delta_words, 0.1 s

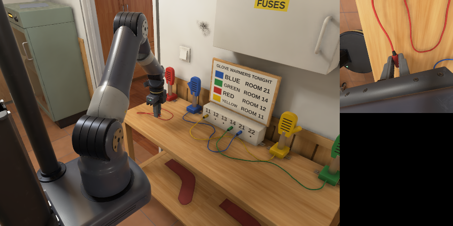R -69 633 1024, -1 100 0, 53 0 85, 13. Base. Camera 699, 0 52 85, 100 1 0

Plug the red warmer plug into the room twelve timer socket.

R right 53 near 16 ccw 17 close 13 B500500500
